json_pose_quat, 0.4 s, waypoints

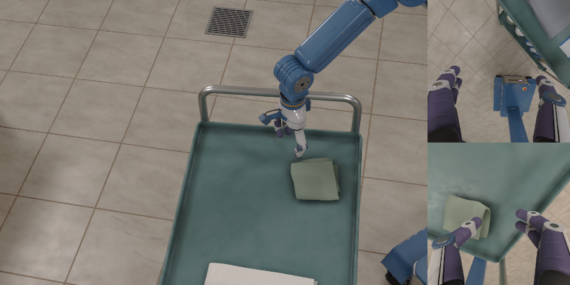R 597 -362 887, 1 -1 -100, -15 -99 1, 59, tips 0 -39 146, 12 37 147, -12 37 147. L 659 225 826, 0 0 -100, 0 -100 0, 126, tips 0 75 145, 12 -74 147, -12 -74 147. Camera 1274 558 2261, -29 -57 -77, -85 52 -7
{"right": {"position": [0.597, -0.362, 0.887], "rotation": [0.003, 0.997, -0.075, 0.006], "gripper": 0.059, "thumb": [0.000, -0.039, 0.146], "index": [0.012, 0.037, 0.147], "middle": [-0.012, 0.037, 0.147]}, "left": {"position": [0.659, 0.225, 0.826], "rotation": [0.000, 1.000, 0.000, -0.002], "gripper": 0.126, "thumb": [0.000, 0.075, 0.145], "index": [0.012, -0.074, 0.147], "middle": [-0.012, -0.074, 0.147]}}

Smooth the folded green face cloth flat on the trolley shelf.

{"right": {"position": [0.588, -0.356, 0.887], "rotation": [0.001, 0.997, 0.076, 0.006], "thumb": [0.000, -0.038, 0.145]}, "left": {"rotation": [0.000, 1.000, 0.000, -0.001]}}
